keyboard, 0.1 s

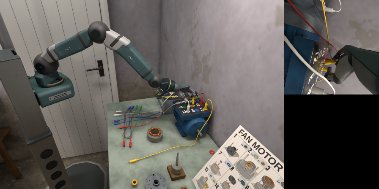R 263 469 753, 62 51 -60, 74 -10 67, 10, tips 18 29 106, 17 66 108, 6 44 73. Base. Camera 657, -2 49 87, 100 3 0

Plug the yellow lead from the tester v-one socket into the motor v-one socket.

> x1
